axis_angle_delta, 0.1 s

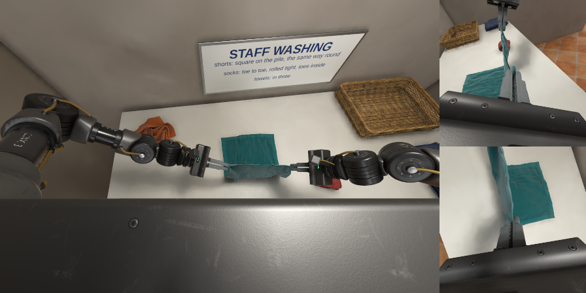R 330 -278 224, 31 46 -83, 94 -1 34, 3. L 334 -18 220, -11 -93 -34, -90 24 -37, 4. Base. Head 0 63. Camera 114 0 817, 45 0 -89, 0 -100 0

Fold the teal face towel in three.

right position: -1.7 0.0 -1.7; rotation: 0.00 1.00 0.00 4.0; gripper: 0.0
left position: -1.9 0.0 -1.7; rotation: 0.51 0.84 0.17 3.0; gripper: 0.0
base: 0.0 0.0 0.0
head: -0.1 0.0
